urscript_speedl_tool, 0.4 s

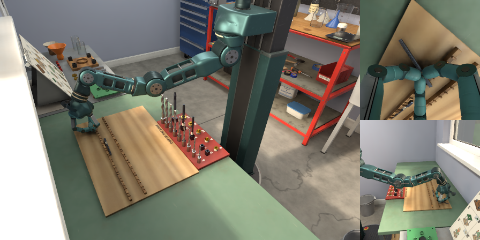R -376 644 780, 12 99 2, 80 -11 59, 3, tips 0 -7 136, 12 7 137, -8 4 136. Base. Camera 657, 1 60 80, 100 -1 0

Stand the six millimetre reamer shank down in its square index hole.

speedl(in_tool([-0.002, 0.004, -0.036, 0.00, 0.00, 0.00]), a=5)
rq_move(255)
set_thumb([0.000, 0.000, 0.000])
set_index([0.000, 0.000, 0.000])
set_middle([0.000, 0.000, 0.000])
set_base([0.000, 0.000, 0.000])
